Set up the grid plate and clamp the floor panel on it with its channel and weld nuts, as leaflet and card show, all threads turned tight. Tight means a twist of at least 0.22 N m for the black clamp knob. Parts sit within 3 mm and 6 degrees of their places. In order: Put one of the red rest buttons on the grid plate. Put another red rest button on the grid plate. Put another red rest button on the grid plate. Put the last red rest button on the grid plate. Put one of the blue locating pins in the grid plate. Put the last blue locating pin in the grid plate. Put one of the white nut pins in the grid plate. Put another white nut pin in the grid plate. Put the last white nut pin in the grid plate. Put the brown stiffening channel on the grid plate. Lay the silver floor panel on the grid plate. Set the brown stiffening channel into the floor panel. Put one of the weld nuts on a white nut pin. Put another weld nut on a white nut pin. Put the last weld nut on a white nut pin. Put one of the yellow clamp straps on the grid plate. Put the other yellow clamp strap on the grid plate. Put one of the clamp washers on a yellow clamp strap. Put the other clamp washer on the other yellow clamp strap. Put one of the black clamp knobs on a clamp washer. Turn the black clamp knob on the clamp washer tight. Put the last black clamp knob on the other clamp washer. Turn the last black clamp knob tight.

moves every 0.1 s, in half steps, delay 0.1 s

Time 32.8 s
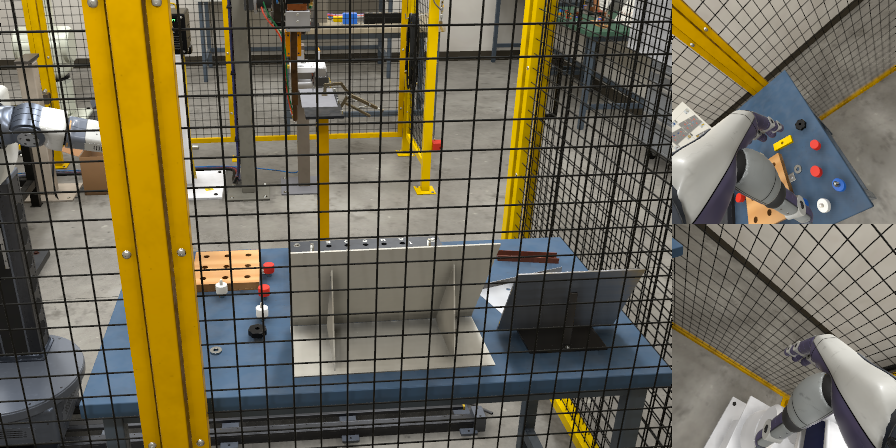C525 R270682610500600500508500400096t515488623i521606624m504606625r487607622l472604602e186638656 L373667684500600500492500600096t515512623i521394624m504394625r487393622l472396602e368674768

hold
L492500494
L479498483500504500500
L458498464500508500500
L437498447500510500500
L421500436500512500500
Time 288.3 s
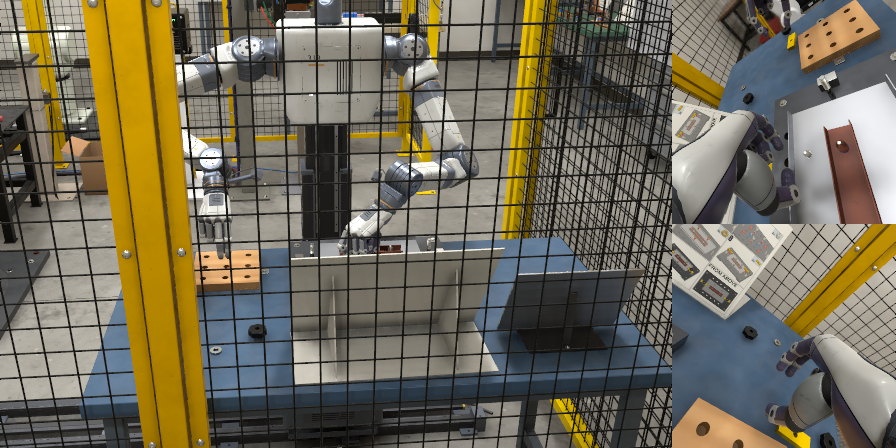C525 R433699645503597474510474404043t515518624i524575625m506576626r490540566l479539560e365632728 L519709649499600500588500547014t517473607i518432608m506457574r490460566l479461559e584675726

L581520430498466500500
L579522430498466500500
L579520430500466498500
L579520430500468498500
L573520434500470498500
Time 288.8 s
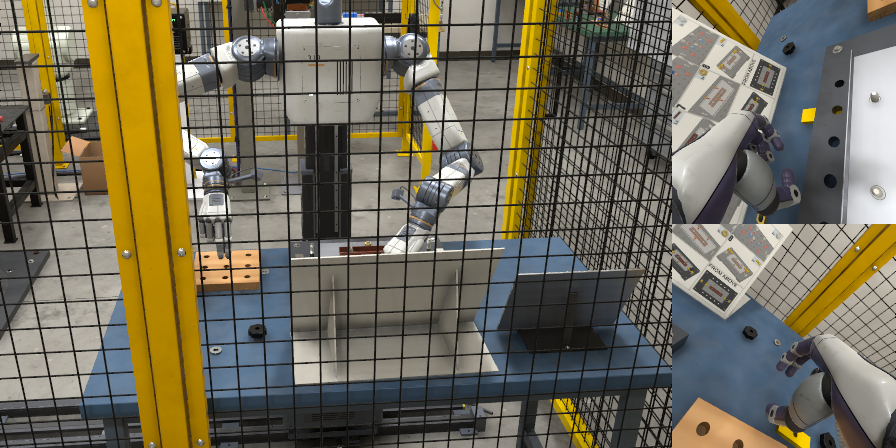C525 R433699645503597474510474404043t515518624i524575625m506576626r490540566l479539560e365632728 L539714631500600501571500571014t517473607i518432608m506457574r490460566l479461559e585672722

L567520441498472498500
L554516453498478500500
L536518468498484500500
L521522479500490498500
L511526489500494498500
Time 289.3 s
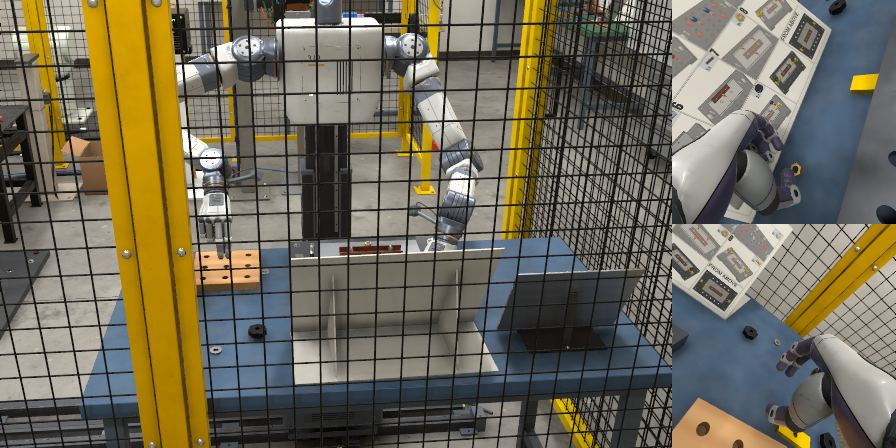C525 R433699645503597475510474404043t515518624i524575625m506576626r490540566l479539560e365632728 L552719620500600500557500582014t517473607i518432608m506457574r490460566l479461559e584670718

L506518496
hold
hold
hold
L500512500
L500524500
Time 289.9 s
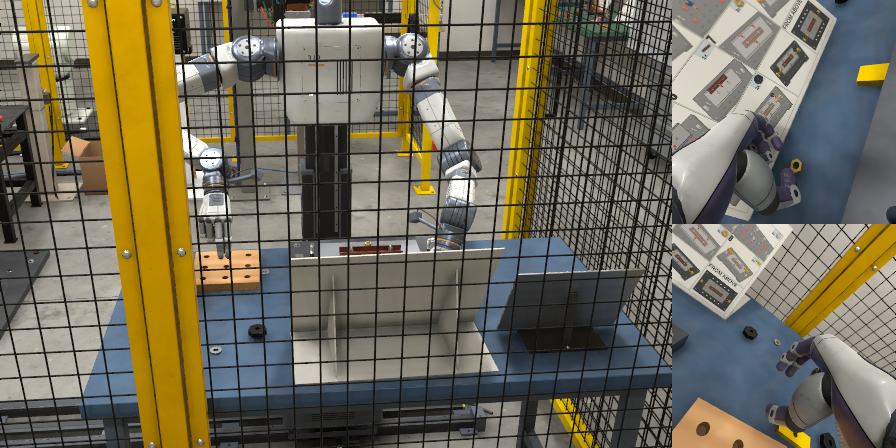C525 R433699645503597475510474404043t515518624i524575625m506576626r490540566l479539560e365632728 L552722619500600500556500583014t517473607i518432608m506457574r490460566l479461559e583670718

L500534502
L500538500
L500534500
L500524500
hold
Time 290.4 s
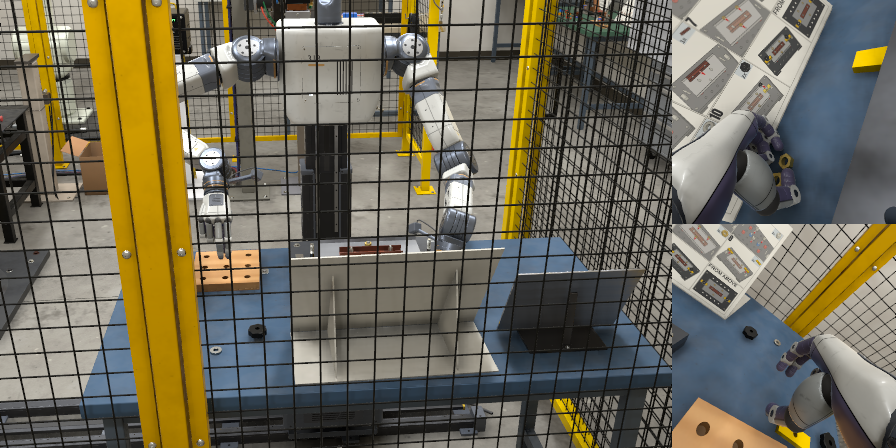C525 R433699645503597475510474404043t515518624i524575625m506576626r490540566l479539560e365632728 L552729619500600500556500583014t517473607i518432608m506457574r490460566l479461559e581671718

L500506502500502500500
Li499500501
hold
Lt500495500i500504501
hold
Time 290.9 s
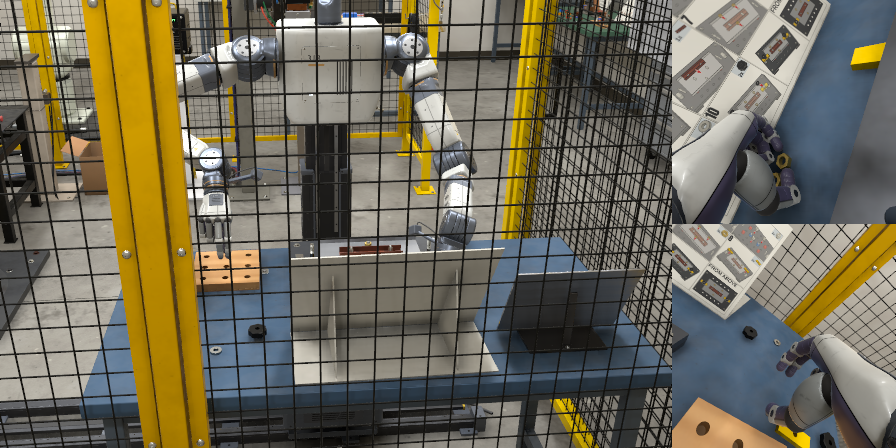C525 R433699645503597474510474404043t515518624i524575625m506576626r490540566l479539560e365632728 L552730619500600500557500582013t517473606i517433607m506457574r490460566l479461559e580671717

Li500505501
Li500505500
Lt500499500
Lt500499500i501505500
Lt500501499i500501499r500500499
Lt500499499i500502499m500500497r500500497l500499498
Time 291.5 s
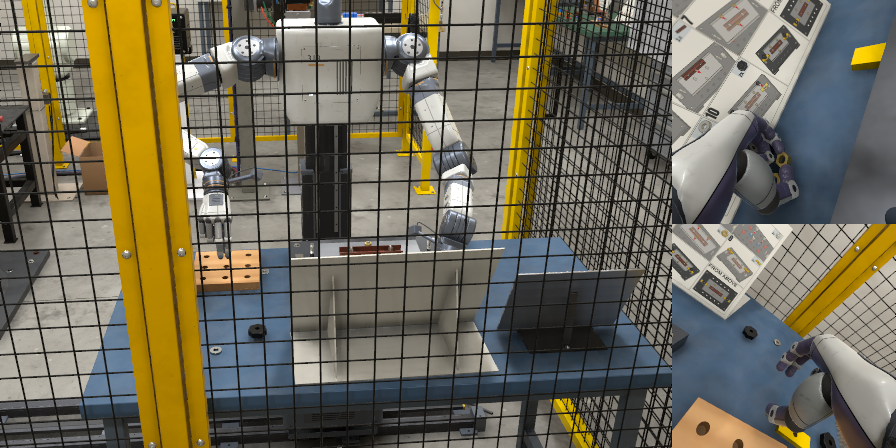C525 R433699645503597474510474404043t515518624i524575625m506576626r490540566l479539560e365632728 L552730619500600500557500582006t518469606i518439608m506457574r490460566l479461559e580671717

L500504502i500502499l501500497
L500494502t500497499i500503500m500500497r500500497
L500484502m500500497r500500497l501499498
L490468508500504500500t500497499i500504499m500500497r500500497l500500498
L479460519500510500500i501505498m500500497r500500497l500500498
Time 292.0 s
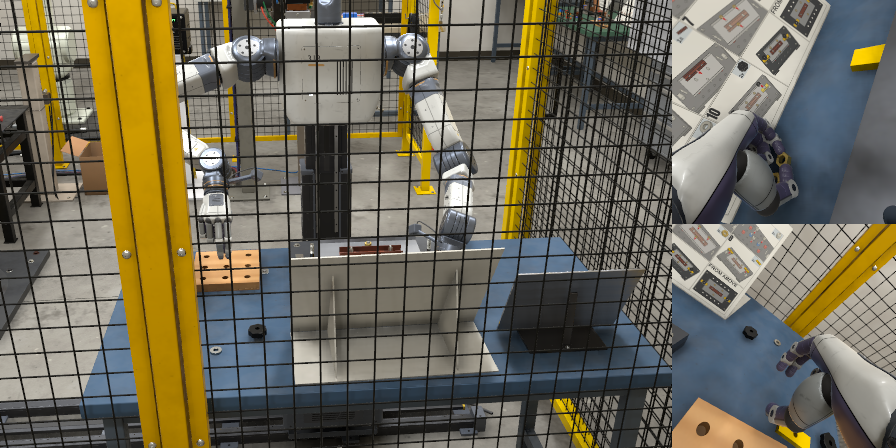C525 R433699645503597475510474404043t515518624i524575625m506576626r490540566l479539560e365632728 L552728620500600500557500582005t518468606i518439608m506457570r490460562l479460556e582671718

L467462530500518500500m500500497r500500497l500500498
L458470538500524500500m500500497l500499498
L440472551500530500500
L429470564502536500500m500499498r500499499l500499499
L423464570502540500500
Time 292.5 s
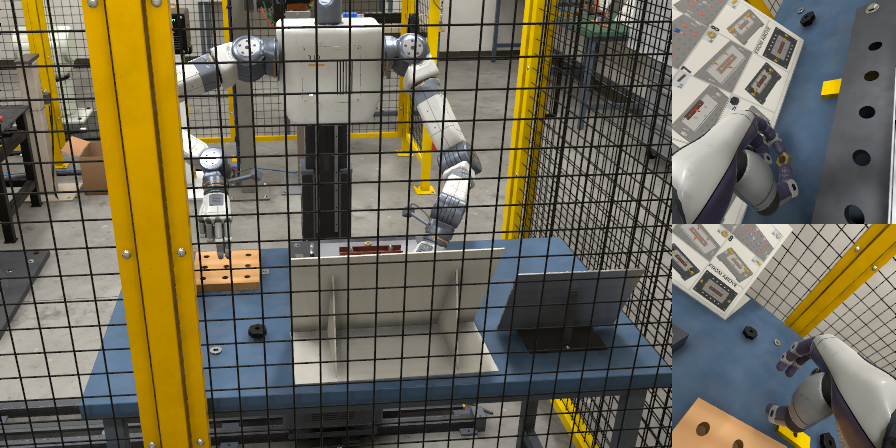C525 R433699645503597475510474404043t515518624i524575625m506576626r490540566l479539560e365632728 L541720630501600499572500569004t518468606i518440608m506457565r490460559l479460553e585673723

L421464570502542500500
L421464568500542502500r499499499l500499499
L423466568500542502500
L429468562502538502500
L437474555502532500500
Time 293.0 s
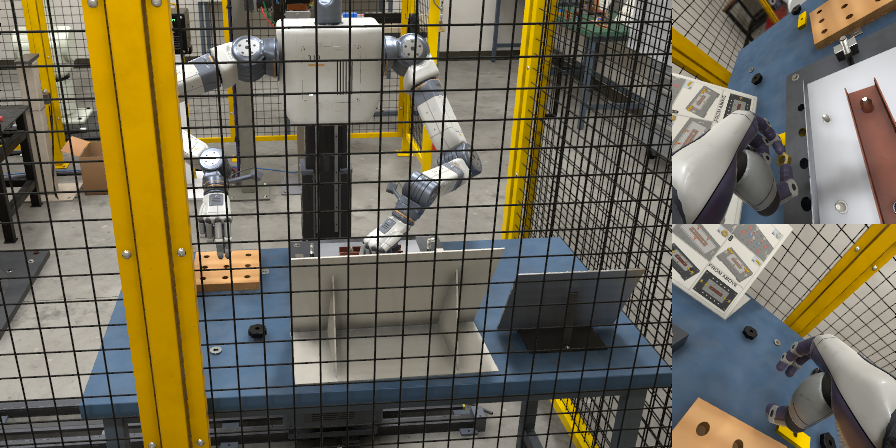C525 R433699645503597475510474404043t515518624i524575625m506576626r490540566l479539560e365632728 L521711647500600499592500539005t518468606i518440608m506456564r490458557l478458552e584674724

L448484545502526500500
L458500536502522500500
L473516523500516502500
L487530511
L496524504
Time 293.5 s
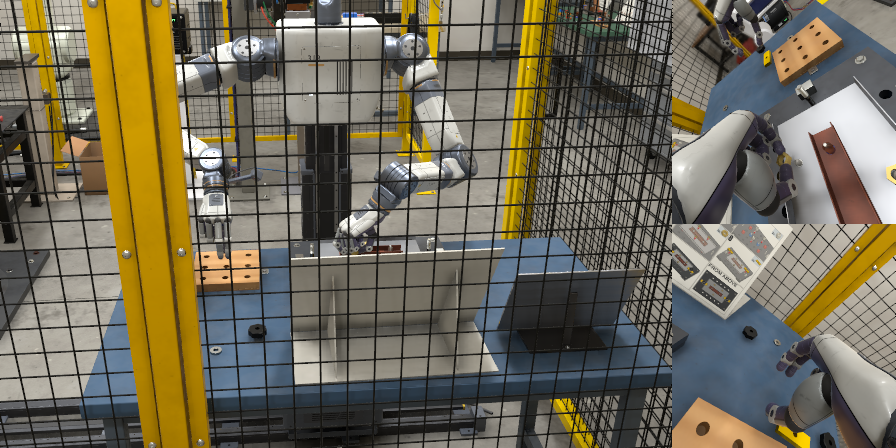C525 R433699645503597475510474404043t515518624i524575625m506576626r490540566l479539560e365632728 L511709657500600500598500521005t518468606i518440608m506456564r490458557l478458552e582675723

L500510500502500500500
hold
L500500500
hold
L500502500498502500500
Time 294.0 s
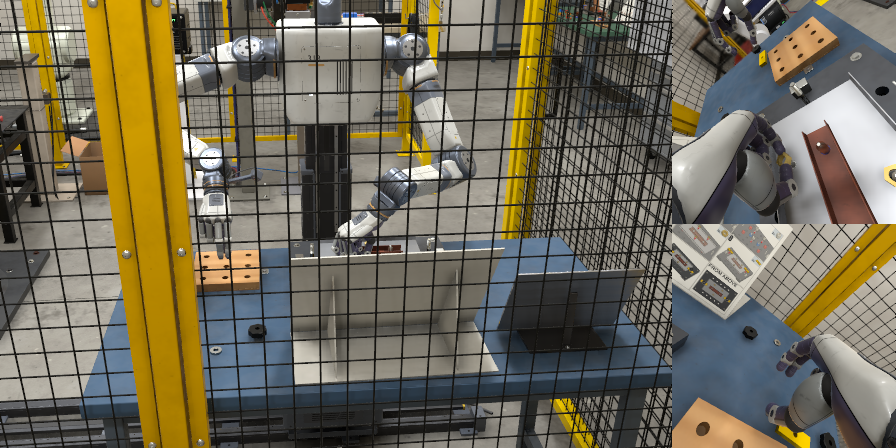C525 R433699645503597475510474404043t515518624i524575625m506576626r490540566l479539560e365632728 L510712657500600500598500520005t518468606i518440608m506456564r490458557l478458552e581676724

L500502500498504500500
L502502500500504502500
L502502500500504502500
L502506500
L500510500
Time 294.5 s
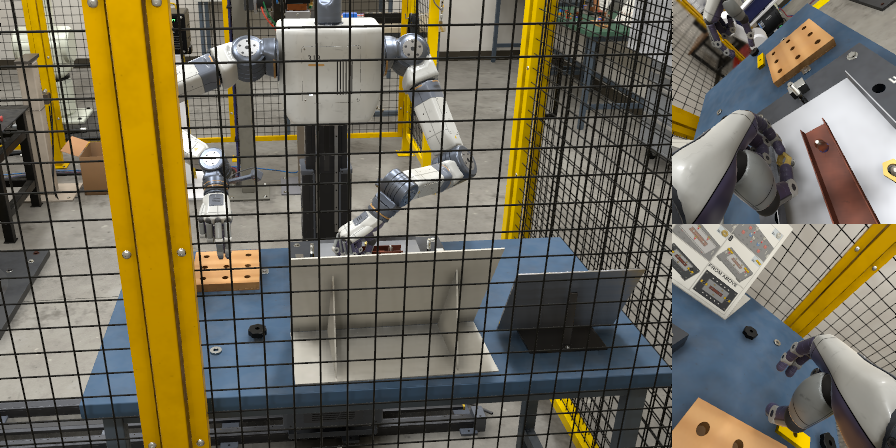C525 R433699645503597475510474404043t515518624i524575625m506576626r490540566l479539560e365632728 L510713657499600500599501517005t518468606i518440608m506456564r490458557l478458552e581676724

L500518500
L498520500
L500514500
L500506500
hold
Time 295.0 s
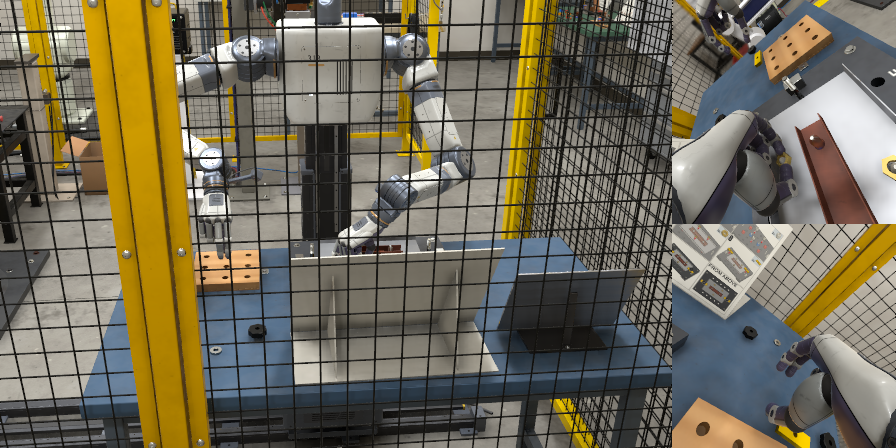C525 R433699645503597475510474404043t515518624i524575625m506576626r490540566l479539560e365632728 L510716657499600500599501517005t518468606i518440608m506456564r490458557l478458552e581676725

hold
Lt500499500i500503499
Lt499500500i500501500
Lt500502500i500498500
Lt500505501i500495500
Lt500507500i499493500m500501502r500500502l500500501
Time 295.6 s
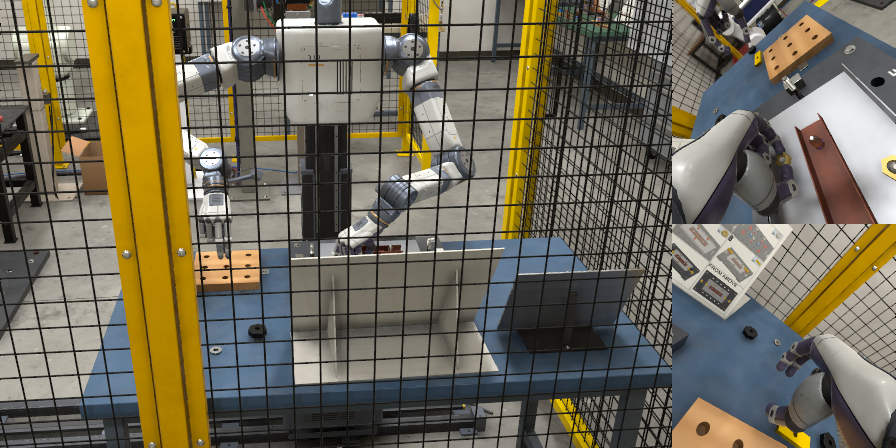C525 R433699645503597474510474404043t515518624i524575625m506576626r490540566l479539560e365632728 L510716657499600500599501517007t518469606i518439608m506456564r490458557l478458552e581676725

Lt500507501i499493500m500501506r501502503l500502504
Li499494500m500500506r500501506l500501503
Lt499503500m500500506r500501505l501502505
L500492500m500500505r500500505l501501505
L502476500t499497499i500503499m500500503r500500502l501501503
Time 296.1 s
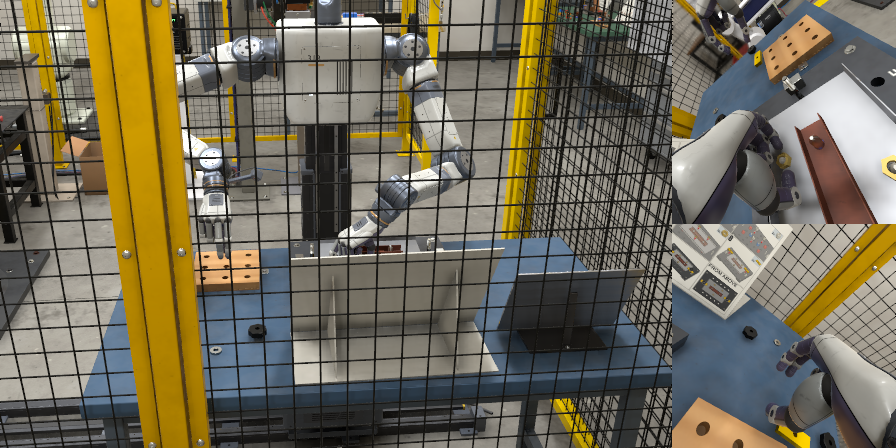C525 R433699645503597474510474404043t515518624i524575625m506576626r490540566l479539560e365632728 L510716657499600500599501517017t517475606i517431607m506456571r490460563l478460556e581676725

L510462492500498500500t500495499i500505499m500500498r500499498l500500498
L523460481500494500500i501505499r500500497l501500497
L537472470500488500500t500501501i500500501m500500501r500500502l500500501
L548492464500484500500t500499500i500501500m500500501r500500501l500500501
L558510455500480500500t500502501i499498501m500500503r500500502l500500502
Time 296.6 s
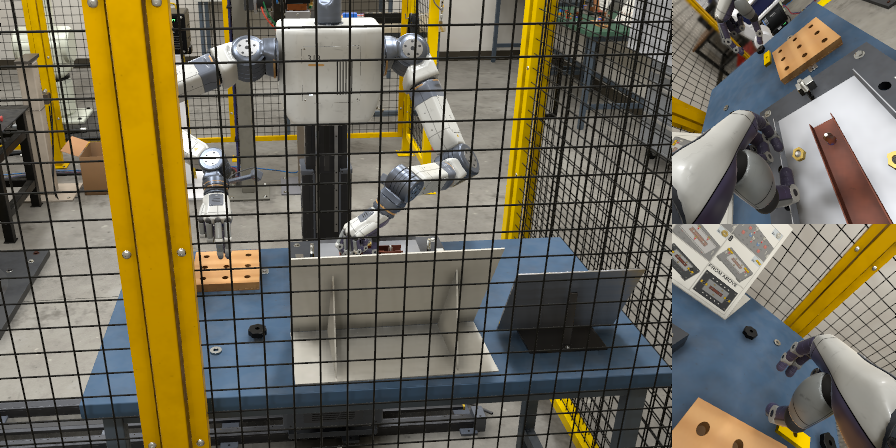C525 R433699645503597474510474404043t515518624i524575625m506576626r490540566l479539560e365632728 L516709653499600499597501523012t517473606i518434607m506457572r490460564l479461558e584673723

L569520444500478500500r500500501l500500501
L581526436500474500500
L587526434500472500500r500500501
L589526433500470498500
L589526431500472498500
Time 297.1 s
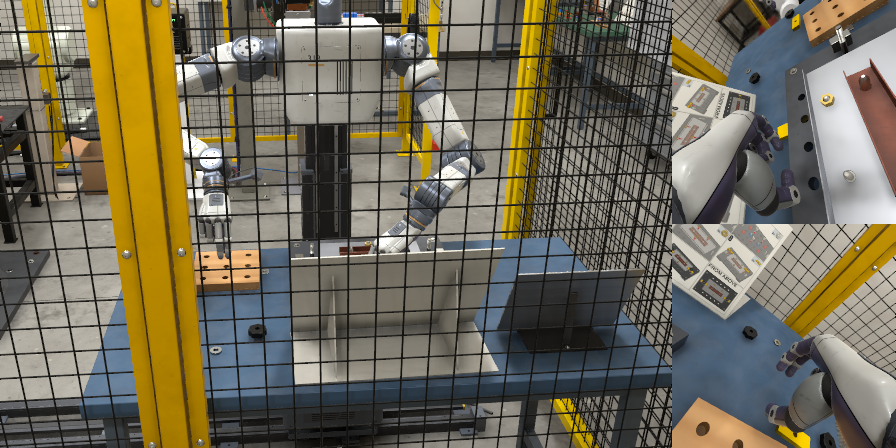C525 R433699645503597475510474404043t515518624i524575625m506576626r490540566l479539560e365632728 L535714638499600500590501544014t517474607i517433608m506457574r490460566l478461559e587670721

L587528434500472498500
L583526434498472498500
L571524444498476498500
L550518459500482500500
L529510477500490500500
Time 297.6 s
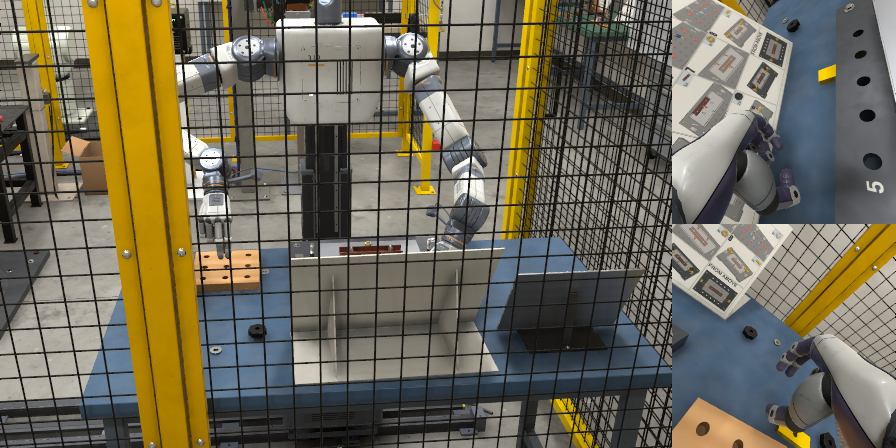C525 R433699645503597475510474404043t515518624i524575625m506576626r490540566l479539560e365632728 L555720623500600500579500562014t517474607i517433608m506457574r490460566l478461559e586666716

hold
hold
hold
hold
L500512500
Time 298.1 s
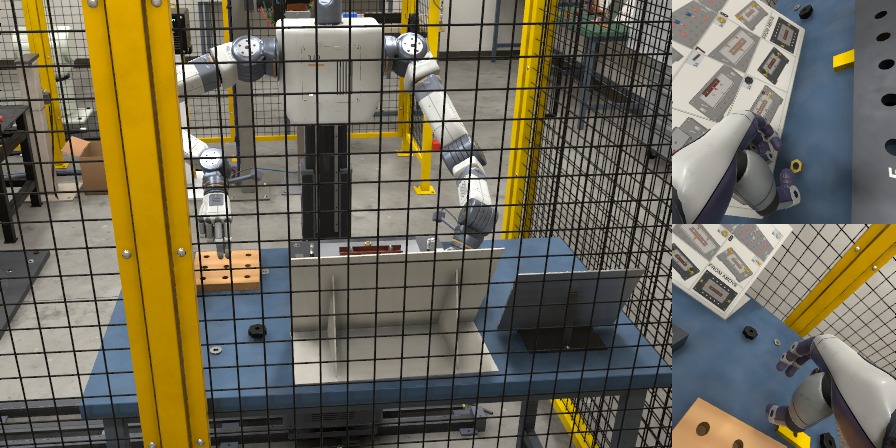C525 R433699645503597475510474404043t515518624i524575625m506576626r490540566l479539560e365632728 L558722620500600500576500565014t517474607i517433608m506457574r490460566l478461559e585665714

L500524500
L500534500
L500536500
L500532500
L500524500
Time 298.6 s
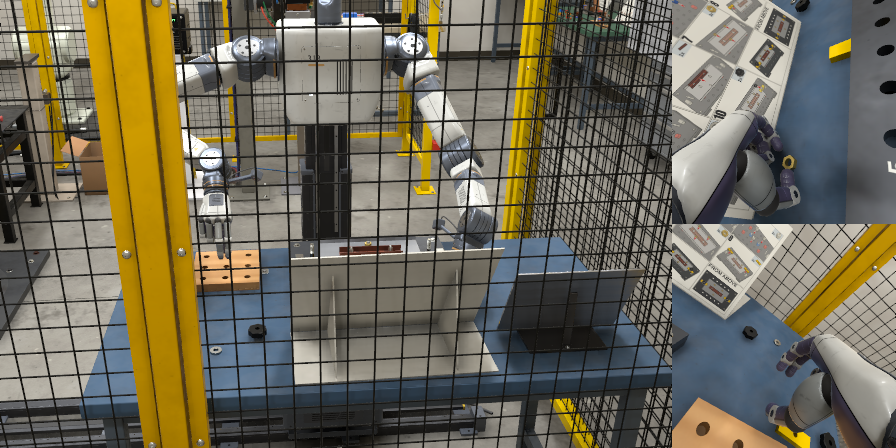C525 R433699645503597475510474404043t515518624i524575625m506576626r490540566l479539560e365632728 L558728620500600500576500565014t517474607i517433608m506457574r490460566l478461559e583666713

L500512500
hold
hold
hold
Lt501495500i501504501
hold
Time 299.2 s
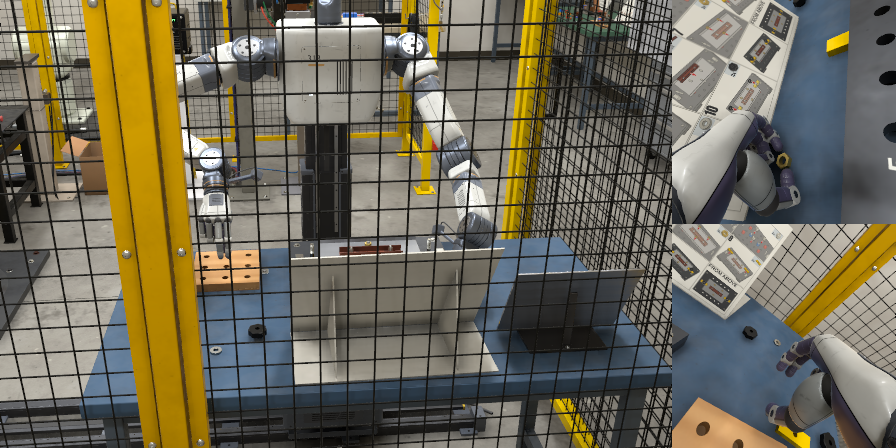C525 R433699645503597474510474404043t515518624i524575625m506576626r490540566l479539560e365632728 L558730620500600500576500565013t517473606i517433607m506457574r490460566l478461559e582666712

Li501504501
Li500505500
Lt500499500
Lt500502500i500504500
Lt500501500i500501500
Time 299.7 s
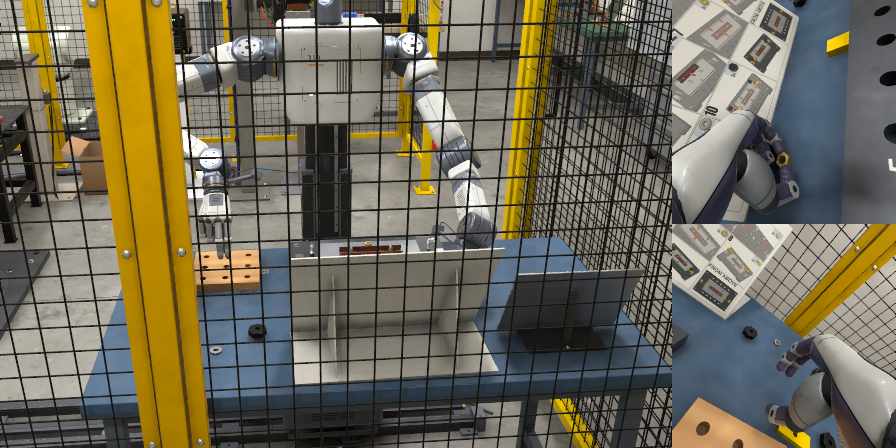C525 R433699645503597474510474404043t515518624i524575625m506576626r490540566l479539560e365632728 L558730620500600500576500565006t518469606i518439607m506457574r490460566l478461559e582666712

Lt500498499i500502499m500500498r500500498l501500499
L500500502m500500497r500500497l501500497
L500492502t500496498i500503499m500500497
L498476506500502500500t500497499m500500497r500500497
L493462516500506500500i501504499m500500497r500500497l501500498
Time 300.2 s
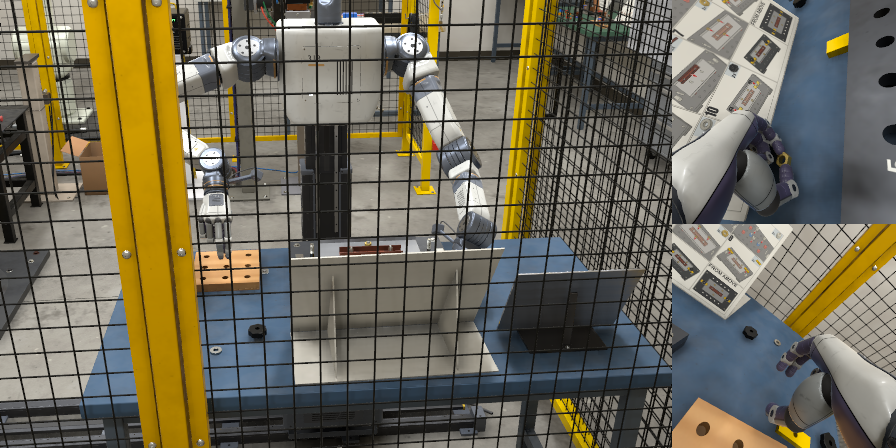C525 R433699645503597475510474404043t515518624i524575625m506576626r490540566l479539560e365632728 L558729620500600500576500565005t518468606i518439607m506457571r490460563l479461557e582666713

L483458529500510500500m500500497l501499498
L474464541500516500500t500497499i501505498m500500497r500500497l500499498
L467466558500522500500m500500497l500499498
L456464574500528500500
L448458585502532500500m500499498r500499498l500499498
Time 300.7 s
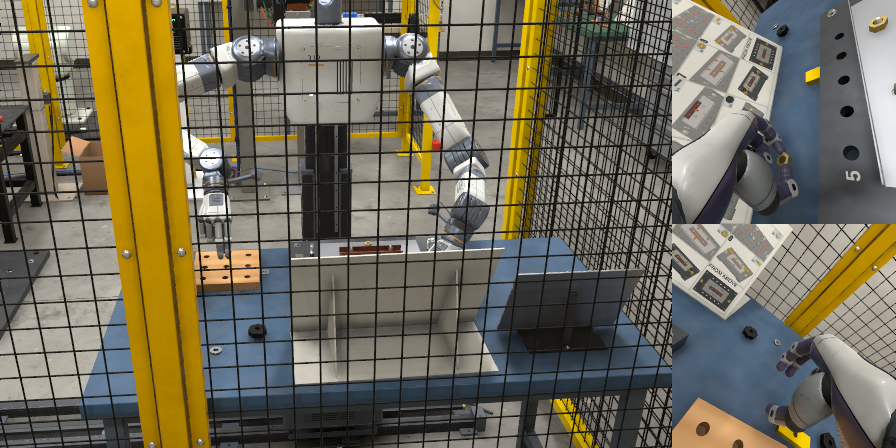C525 R433699645503597475510474404043t515518624i524575625m506576626r490540566l479539560e365632728 L552720630500600499584500555005t518468606i518440608m506456566r490460559l479460554e588669720

L446456589502534500500
L448458587502532502500
L454462578502530502500r499498499
L461472566502526502500
L467486554502522500500
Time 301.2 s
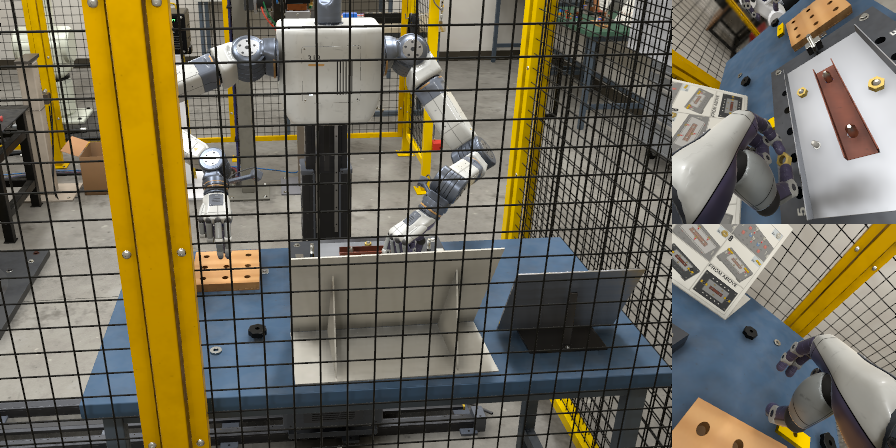C525 R433699645503597475510474404043t515518624i524575625m506576626r490540566l479539560e365632728 L539708653500600499596500528005t518468606i518440608m506456565r490458557l479459552e595671730

L476506541502516500500
L485524523
L494526508500504502500
L498516502
L500504500
